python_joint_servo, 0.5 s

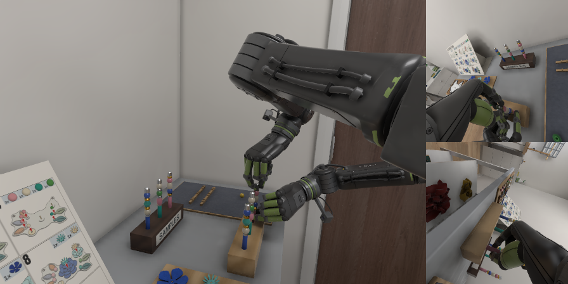R joints 69 -4 -96 41 -18 49 4, 535 216 69, 46 81 -37, -87 50 1, 0, tips 15 35 124, 17 55 126, 7 45 62, -10 43 56, -22 41 51. L joints 104 18 -118 72 93 -105 152, 537 216 154, 0 0 -100, 24 -97 0, 4, tips 15 -36 124, 24 -54 126, 6 -55 125, -10 -40 66, -21 -39 59. Torso joints 472. Base. Camera -65 479 404, 95 -22 -21, -22 -97 3
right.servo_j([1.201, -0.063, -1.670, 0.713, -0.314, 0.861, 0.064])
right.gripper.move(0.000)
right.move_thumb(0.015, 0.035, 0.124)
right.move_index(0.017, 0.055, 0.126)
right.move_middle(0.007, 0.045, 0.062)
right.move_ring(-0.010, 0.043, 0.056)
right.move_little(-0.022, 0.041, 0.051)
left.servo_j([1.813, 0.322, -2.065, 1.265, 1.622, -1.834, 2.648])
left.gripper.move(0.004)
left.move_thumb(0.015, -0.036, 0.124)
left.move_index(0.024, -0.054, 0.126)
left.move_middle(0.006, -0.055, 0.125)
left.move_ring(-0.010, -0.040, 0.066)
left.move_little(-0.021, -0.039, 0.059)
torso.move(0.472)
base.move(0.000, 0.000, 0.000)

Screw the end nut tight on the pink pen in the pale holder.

right.servo_j([1.200, -0.063, -1.670, 0.712, -0.315, 0.861, 0.063])
right.move_thumb(0.016, 0.050, 0.119)
right.move_index(0.019, 0.039, 0.119)
right.move_little(-0.021, 0.041, 0.051)
left.servo_j([1.932, 0.560, -2.130, 1.749, 1.210, -1.445, 2.063])
left.gripper.move(0.000)
left.move_thumb(0.016, -0.047, 0.121)
left.move_index(0.023, -0.049, 0.124)
left.move_middle(0.006, -0.052, 0.123)
left.move_ring(-0.010, -0.040, 0.060)
left.move_little(-0.020, -0.039, 0.054)
